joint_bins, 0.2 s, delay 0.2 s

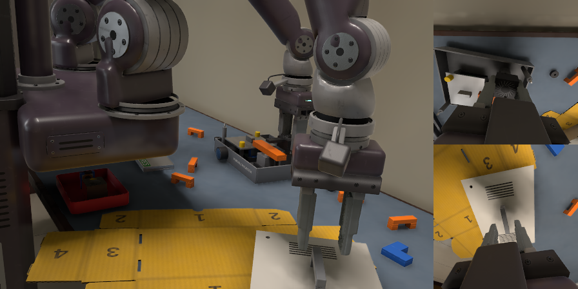R joints 66 7 39 109 0 25 -118, 188 -468 99, 0 0 -100, 79 -61 0, 38. L joints -32 43 24 70 0 43 26, 467 -68 68, 0 0 -100, -10 -100 0, 43. Torso joints 582. Base. Camera -164 -791 360, 49 82 -31, 87 -50 6

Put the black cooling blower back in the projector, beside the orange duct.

128 125 127 128 128 132 130 74 129 124 127 130 128 131 127 89 121 128 128 128
